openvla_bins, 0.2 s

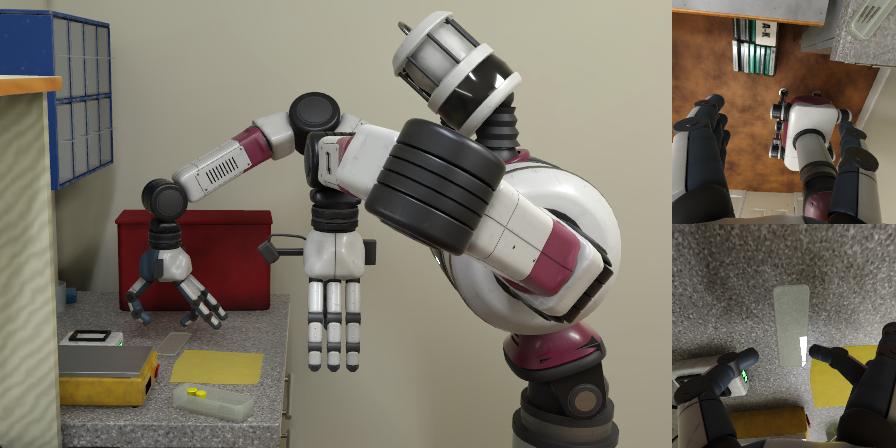R -318 184 1504, -3 98 19, 100 4 -5, 54, tips 0 -37 134, 23 103 129, 0 35 135, -23 100 132. L -5 149 1050, -2 98 19, -4 -19 98, 126, tips 0 76 145, 23 -74 147, 0 -74 147, -23 -74 147. Camera 516, 3 -98 -19

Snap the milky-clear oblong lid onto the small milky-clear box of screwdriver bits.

128 128 128 128 128 128 109 128 128 128 128 128 128 128 128 128 128 128 128 128 128 128 128 128 128 255 128 128 128 128 128 128 128 128 128 128 128 128
